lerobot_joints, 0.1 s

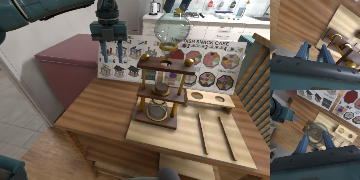R joints 134 14 -98 67 -57 85 13, 500 3 460, 31 28 -91, 68 -73 0, 45. L joints 115 36 -97 83 -71 101 -120, 503 196 292, 0 0 -100, 23 -97 0, 42. Torso joints 384. Base. Camera 112 20 492, 75 18 -64, 23 -97 0
{"right_j1.pos": 134.2, "right_j2.pos": 13.7, "right_j3.pos": -97.9, "right_j4.pos": 67.2, "right_j5.pos": -56.6, "right_j6.pos": 84.8, "right_j7.pos": 13.4, "right_grip.pos": 41, "left_j1.pos": 115.1, "left_j2.pos": 36.4, "left_j3.pos": -96.8, "left_j4.pos": 82.5, "left_j5.pos": -71.0, "left_j6.pos": 100.6, "left_j7.pos": -120.1, "left_grip.pos": 39, "t1.pos": 384.2, "forward.pos": 0.0, "left.pos": 0.0, "turn_left.pos": 0.0}

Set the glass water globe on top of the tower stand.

{"right_j1.pos": 133.7, "right_j2.pos": 14.3, "right_j3.pos": -98.1, "right_j4.pos": 68.8, "right_j5.pos": -57.1, "right_j6.pos": 83.7, "right_j7.pos": 14.1, "right_grip.pos": 32, "left_j1.pos": 115.1, "left_j2.pos": 36.4, "left_j3.pos": -96.8, "left_j4.pos": 82.6, "left_j5.pos": -71.0, "left_j6.pos": 100.6, "left_j7.pos": -120.1, "left_grip.pos": 39, "t1.pos": 384.3, "forward.pos": 0.1, "left.pos": 0.0, "turn_left.pos": 0.0}
